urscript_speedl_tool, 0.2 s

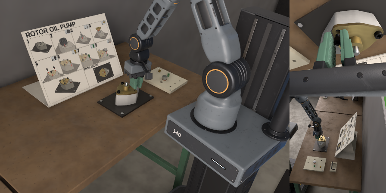R 37 640 1065, 0 100 0, -82 0 -57, 12. Base. Camera 737, 6 55 84, 99 -11 0

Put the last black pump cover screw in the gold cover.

speedl(in_tool([0.009, 0.009, 0.021, 0.00, 0.00, 0.00]), a=5)
rq_move(254)
set_base([0.000, 0.000, 0.00])
